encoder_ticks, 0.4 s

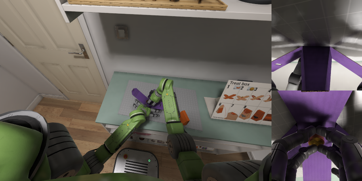R joints -12 -13 64 53 153 119 -8, 513 -50 833, 8 25 -97, -95 32 0, 0, tips 19 -8 146, 18 5 146, -18 7 145, -18 -6 145. L joints -37 -30 37 96 7 -73 -51, 467 -26 819, 65 -23 -73, 33 94 0, 126, tips 19 101 127, 18 -102 129, -18 -101 129, -18 102 129. Torso joints 691. Base. Camera 104 11 1528, 58 9 -81, 15 -99 0
1914,1899,2778,2655,3788,3399,1961,0,19,-8,146,18,5,146,-18,7,145,-18,-6,145,1632,1712,2464,3143,2128,1218,1473,126,19,101,127,18,-102,129,-18,-101,129,-18,102,129,691,0,0,2048

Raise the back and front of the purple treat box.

1913,1900,2776,2653,3788,3398,1963,0,19,-5,145,18,2,145,-18,5,144,-18,-3,144,1638,1734,2464,3123,2133,1218,1466,126,19,101,127,18,-102,129,-18,-102,129,-18,102,129,690,0,0,2048
